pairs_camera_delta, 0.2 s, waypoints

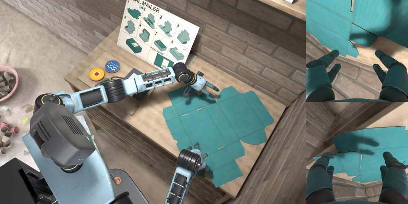R 206 252 1150, 36 19 92, -38 -86 33, 112, tips 19 -66 131, 19 66 131, -19 66 131, -19 -66 131. L 273 -65 1301, 68 29 67, -52 -45 73, 79, tips 19 48 131, 19 -48 131, -19 -48 131, -19 47 131. Base. Camera 1989, -1 -47 -88

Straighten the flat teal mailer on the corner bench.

R: position x=+0 y=+12 z=+21 rotation rx=+0.0 ry=-0.1 rz=-0.1 thumb thumb_x=+0 thumb_y=+0 thumb_z=+0 index index_x=+0 index_y=+0 index_z=+0 middle middle_x=+0 middle_y=+0 middle_z=+0 ring ring_x=+0 ring_y=+0 ring_z=+0 | L: position x=+0 y=+12 z=+20 grip=+1 thumb thumb_x=+0 thumb_y=+0 thumb_z=+0 index index_x=+0 index_y=+0 index_z=+0 middle middle_x=+0 middle_y=+0 middle_z=+0 ring ring_x=+0 ring_y=+0 ring_z=+0 | base forward=+0 left=+0 turn_left=+0.0
